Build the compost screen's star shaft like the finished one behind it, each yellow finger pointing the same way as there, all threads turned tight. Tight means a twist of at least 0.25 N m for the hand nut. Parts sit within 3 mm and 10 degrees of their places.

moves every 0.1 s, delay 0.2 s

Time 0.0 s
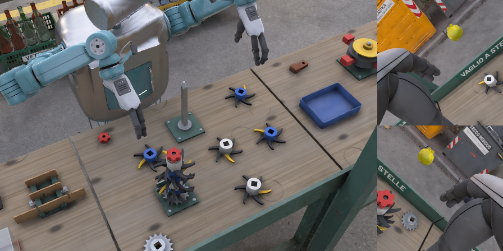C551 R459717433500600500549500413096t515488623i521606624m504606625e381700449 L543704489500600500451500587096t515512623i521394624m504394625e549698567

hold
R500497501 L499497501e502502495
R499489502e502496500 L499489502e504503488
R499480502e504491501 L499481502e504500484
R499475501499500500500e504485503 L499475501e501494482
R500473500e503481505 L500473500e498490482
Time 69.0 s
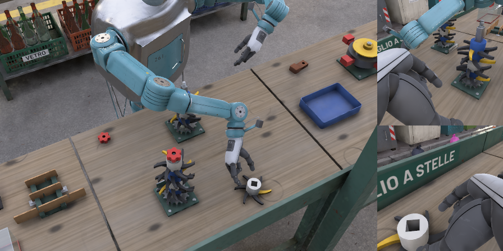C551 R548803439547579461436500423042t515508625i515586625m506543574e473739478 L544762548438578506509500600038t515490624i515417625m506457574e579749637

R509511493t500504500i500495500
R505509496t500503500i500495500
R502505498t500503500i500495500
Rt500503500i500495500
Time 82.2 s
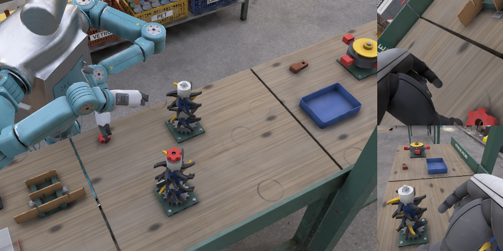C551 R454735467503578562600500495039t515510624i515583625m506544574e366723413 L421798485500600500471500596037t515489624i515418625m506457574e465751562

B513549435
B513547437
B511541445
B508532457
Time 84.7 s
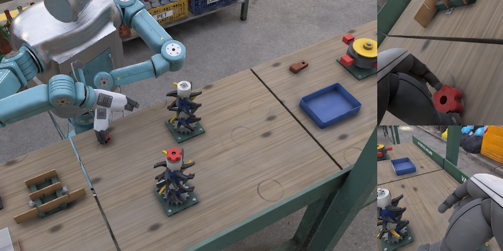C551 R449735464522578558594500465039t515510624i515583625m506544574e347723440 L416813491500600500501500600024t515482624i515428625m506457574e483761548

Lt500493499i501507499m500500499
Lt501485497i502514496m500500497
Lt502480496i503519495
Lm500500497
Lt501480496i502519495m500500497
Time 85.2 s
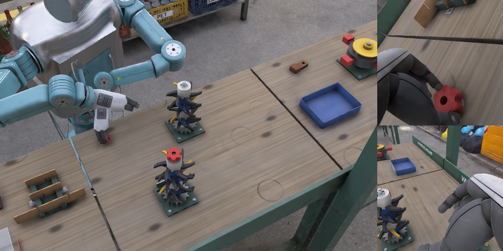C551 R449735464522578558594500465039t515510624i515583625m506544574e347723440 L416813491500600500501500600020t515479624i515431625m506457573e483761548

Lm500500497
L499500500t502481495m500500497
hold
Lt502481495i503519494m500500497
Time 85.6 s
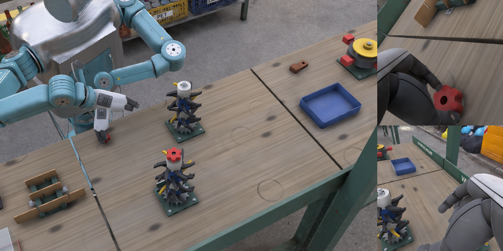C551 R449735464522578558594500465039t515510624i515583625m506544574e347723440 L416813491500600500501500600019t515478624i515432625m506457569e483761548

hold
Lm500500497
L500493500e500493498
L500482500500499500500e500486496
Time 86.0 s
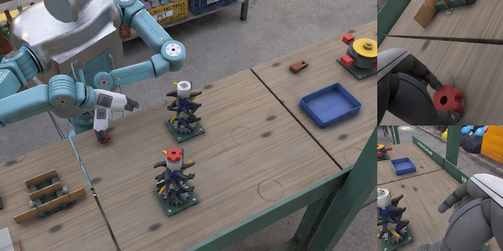C551 R449735464522578558594500465039t515510624i515583625m506544574e347723440 L416813491500600500501500600018t515478624i515432625m507456565e483761548

L505471501500497499500m500499499
L514463503500495499500
L524458504499494500500
L531458505499493500500
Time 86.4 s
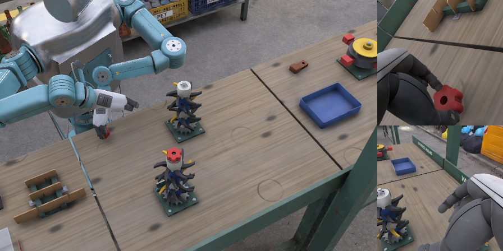C551 R449735464522578558594500465039t515510624i515583625m506544574e347723440 L417806491500600500499500600018t515478624i515432625m507456563e484756547

L534460506500493500500e520474519
L535461507500493500500
L535460507499493500500
L536460507499493499500
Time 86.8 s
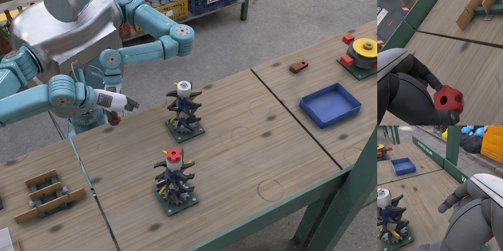C551 R449735464522578558594500465039t515510624i515583625m506544574e347723440 L431786494500600499488501599019t515478624i515432625m507456563e491746553

L536461506500493499500
L535461506500493499500
L535461506500493500500
L535461506500493500500
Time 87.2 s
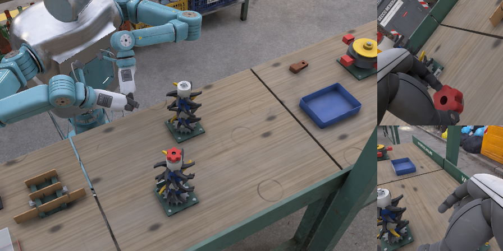C551 R449735464522578558594500465039t515510624i515583625m506544574e347723440 L446769497501600498478503597019t515478624i515432625m507456563e498737563

L536462507499493499500e506480521
L538464507499493499500e506481523
L542468508499493499500
L545474508500493500500
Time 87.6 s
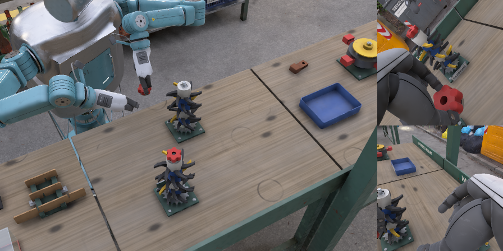C551 R449735464522578558594500465039t515510624i515583625m506544574e347723440 L462752500502600497468504595019t515478624i515432625m507456563e502729573

L547482509500493500500
L548489509499493499500
L543495508499494499500
L534500506500495499500
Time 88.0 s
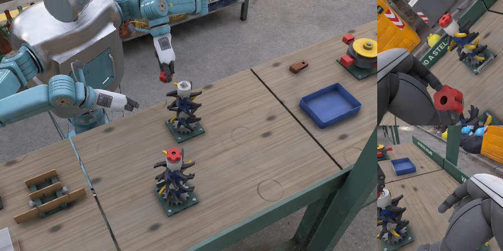C551 R449735464522578558594500465039t515510624i515583625m506544574e347723440 L481742504502600496458504591019t515478624i515432625m507456563e505726583

L521502503500497499500
L509501501
L502500500500499500500
hold
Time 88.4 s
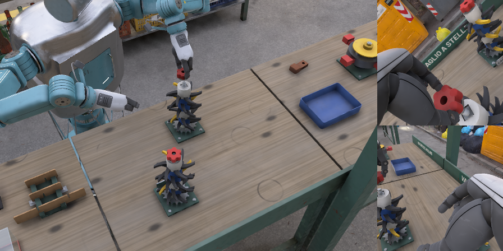C551 R449735464522578558594500465039t515510624i515583625m506544574e347723440 L494742506503600496453505588019t515478624i515432625m507456563e507728589

L499500500
L499503500
L499507500499500500500
L500512500
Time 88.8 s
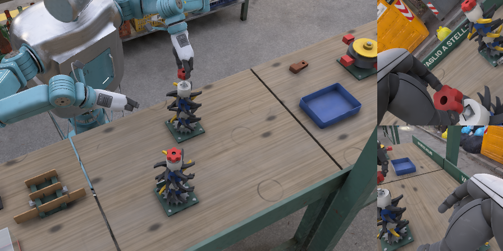C551 R449735464522578558594500465039t515510624i515583625m506544574e347723440 L494742506503600496452505588019t515478624i515432625m507456563e507728589

L500515500
L500515500
L500512500499500501500
L500507500
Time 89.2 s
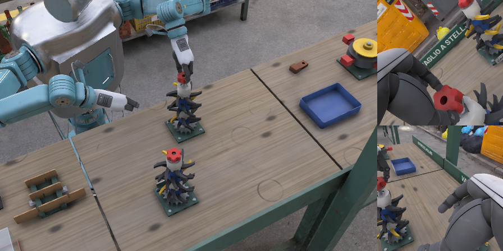C551 R449735464522578558594500465039t515510624i515583625m506544574e347723440 L494748506503600495452506588019t515478624i515432625m507456563e507731591

hold
hold
hold
L500502500
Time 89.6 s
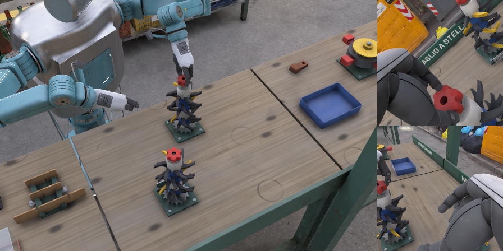C551 R449735464522578558594500465039t515510624i515583625m506544574e347723440 L494750506502600494452506588019t515478624i515432625m507456563e508733592

L500505500500502500500
L500504500500511500500e501503507
L500501500500522500500e502506511
L500501500500527500500
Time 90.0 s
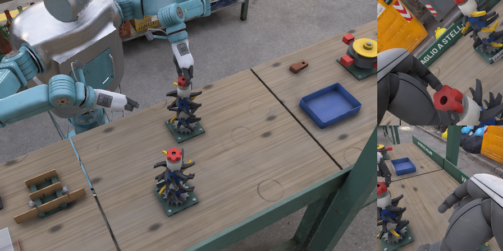C551 R449735464522578558594500465039t515510624i515583625m506544574e347723440 L494752506502600494455506589019t515478624i515432625m507456563e508734592

L500501500500527500500
L500501500500527500500
L500501500500525500500t501486497i502514496
L500501499500516500500t500495499i500505499
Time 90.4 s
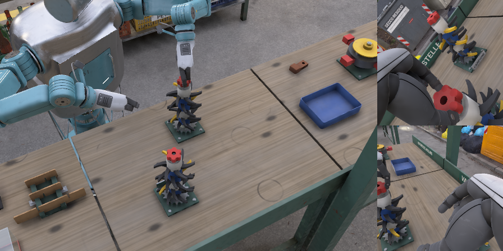C551 R449735464522578558594500465039t515510624i515583625m506544574e347724440 L494752506500600494492506599019t515478624i515432625m507456563e509737595

Lt500501500i500499500
L500500500t500501500i500499500
L500500500499500500500t500502500i501499500
Lt500502500i500498500
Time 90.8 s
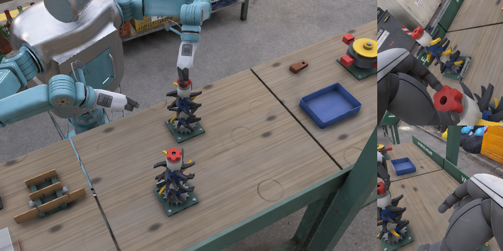C551 R449735464522578558594500465039t515510624i515583625m506544574e347724440 L494752506499600494511506599021t515479624i515430625m507456563e509739594

Lt500505500i500494500m500500502
Lt500511500i500487500m500501506
Lt500508500i500490500m500502507
Lt500504500m500501507
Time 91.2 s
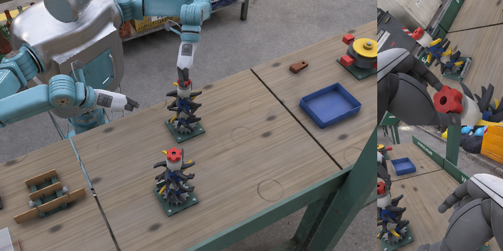C551 R449735464522578558594500465039t515510624i515583625m506544574e347724440 L494752506499600494511507599026t515482624i515427625m507456563e509739595

Lm500500505
hold
Lm500499502
hold
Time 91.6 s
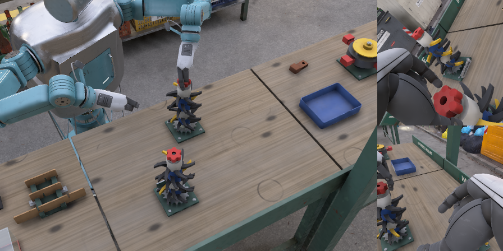C551 R449735464522578558594500465039t515510624i515583625m506544574e347724440 L494752506499600493511507599037t515489624i515418625m507457573e509739595

hold
L501499507504500499500
L501498513507500499500
L498498511
L494500506502499500500
L491500506501498500500i501503500
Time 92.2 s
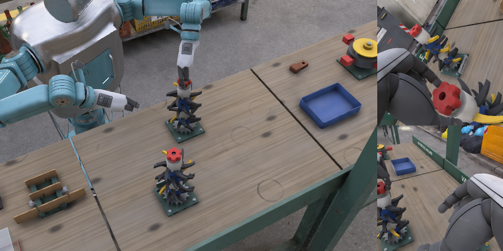C551 R449735464522578558594500465039t515510624i515583625m506544574e347724440 L494751509500600499511501599038t515489624i515417625m507456574e509738595

L489500508500497500500i501505500
L490500511500497500500
L493501513500497500500i501507500e500496512
L498501514500497500500i501508500
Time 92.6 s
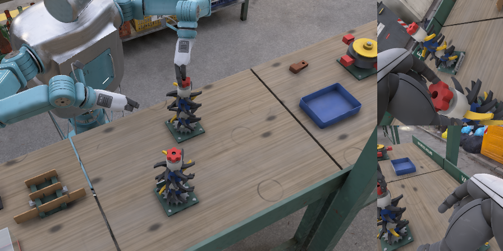C551 R449735464522578558594500465039t515510624i515583625m506544574e347724440 L491751511500600500508500600040t515489624i515413625m507456574e509737597

L502501515500497500500i500509500
L507501514500497500500
L511501511500496500500i499507500
L513500506500496500500i498503499
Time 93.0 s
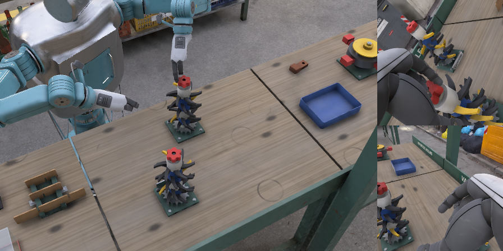C551 R449734464522578558594500465039t515510624i515583625m506544574e347723440 L489751517500600500505500600038t515489624i517416625m507456574e509736602

L514500503501496500500i498501500
L514501499501496500500i498498500
L513501495500496500500i498496500
L511501490500497500500i499494500
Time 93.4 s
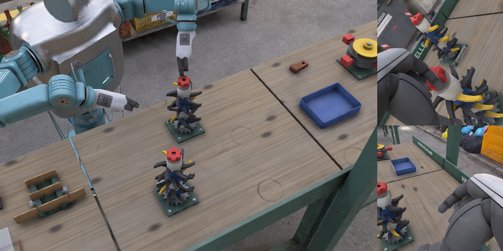C551 R449735464522578558594500465039t515510624i515583625m506544574e347723440 L493751520500600500500500600034t515489624i516425625m507456574e509737606

L507501487500497500500i499492500
L503501485500497500500i499490500
L498501484500497500500i500489500
L493501485500497500500i500489500
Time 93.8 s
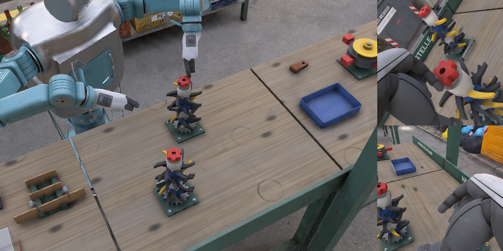C551 R449734464522578558594500465039t515510624i515583625m506544574e347723440 L498751518500600500495500600033t515489624i515426625m507456574e509737604

L489501486500498500500i502492500
L486500490500498500500i502496501
L485500493500498500500i502499501
L485500497500498500500i502501501
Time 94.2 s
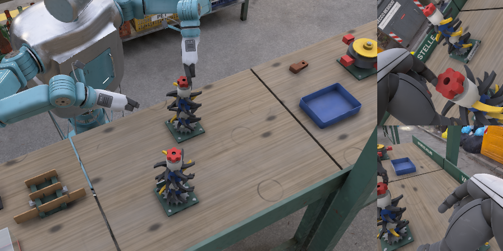C551 R449735464522578558594500465039t515510624i515583625m506544574e347723440 L497752511500600500489500599039t515489624i513414625m507456574e509736598

L485500501500498500500i502504500
L486500506500497500500i502506500
L488501509500497500500i501507500
L492501512500497500500i501508500
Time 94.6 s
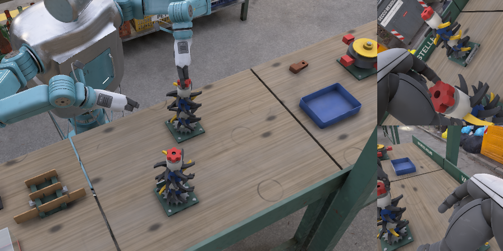C551 R449735464522578558594500465039t515510624i515583625m506544574e347723440 L491752510500600500486500599041t515489624i515411625m507456574e509735596

L495500514500497500500i500508500
L500500514500497500500i500508500
L504500514500497500500i499508500
L509500512500496500500i499507500
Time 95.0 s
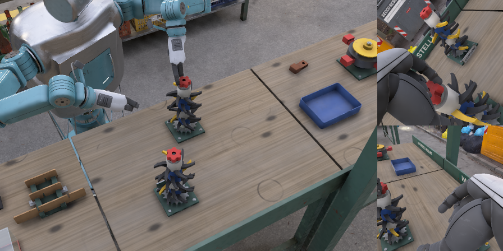C551 R449735464522578558594500465039t515510624i515583625m506544574e347723440 L487752514500600500481500598039t515489624i517414625m507456574e509735598

L512500509500496500500i498504500
L514501505500496500500i498501500
L515501502500496500500i497498500e499497506
L514501497500497500500i497495500
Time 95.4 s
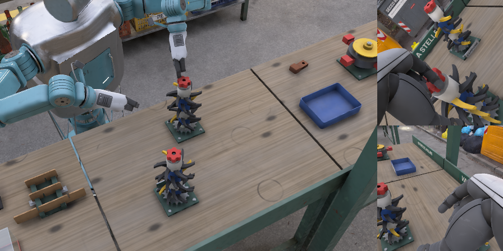C551 R449735464522578558594500465039t515510624i515583625m506544574e347723440 L489752519500600500477500597035t515489624i517423625m507456574e509735603

L513501493500497500500i498493500
L510501489501496500500i498491500
L507501486501496500500i499489500
L502501484500497500500i500488500
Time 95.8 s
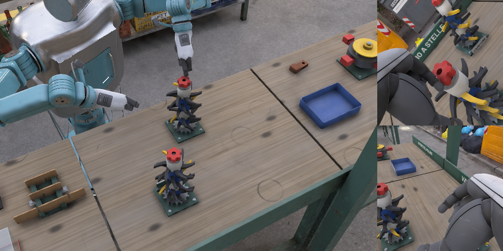C551 R449734464522578558594500465039t515510624i515583625m506544574e347723440 L494752519500600499473501596033t515489624i514426625m507456574e509735605

L497501484500498500500i501489500
L492501485500498500500i502492500
L490500487500498500500
L488500490500498500500i502500500
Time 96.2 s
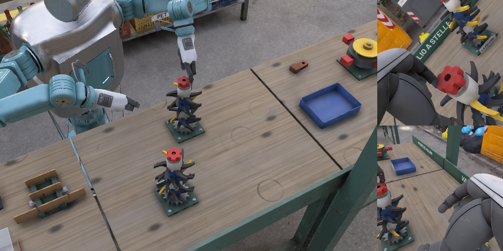C551 R449735464522578558594500465039t515510624i515583625m506544574e347723440 L496752513500600500467500594038t515489624i513415625m507456574e509734599

L487500494500498500500i502502500
L491500497i502504501
Li502506501
Li501507501
